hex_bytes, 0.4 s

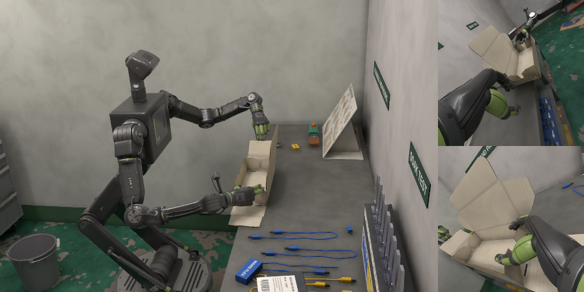R 57 920 1647, 25 32 92, 97 -11 -22, 73, tips 25 5 125, 24 91 126, 11 96 124, -10 41 63, -22 40 57. L 134 879 2059, 4 96 -28, -11 28 95, 40, tips 15 -17 124, 22 -71 124, 6 -74 125, -10 -40 66, -22 -39 59. Base. Camera 992, -3 40 92, 100 7 0

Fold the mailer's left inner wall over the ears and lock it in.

7F77FA7F580080080046C8047CD80080081480680C80D8028028157D580680C7E189A50A7BF7FD8ABA937C180080080080F7E47FC8037F48018008008008008008007FE7FC7FA
